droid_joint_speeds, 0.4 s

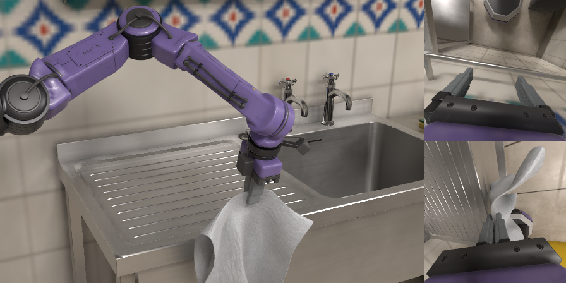R joints 147 60 -114 91 -138 96 -93, -61 -683 135, 31 0 -95, -95 0 -31, 7. L joints 137 -7 41 56 11 -104 70, 552 -6 351, 0 0 -100, 0 100 0, 94. Torso joints 839. Camera -1068 -110 683, 85 -40 -34, -43 -90 0

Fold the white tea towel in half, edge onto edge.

[-0.44, -0.31, 0.75, 0.27, 0.24, -0.83, 0.59, 0.94, 0.01, 0.00, 0.00, 0.01, 0.00, 0.01, 0.00, 0.00, 0.000]
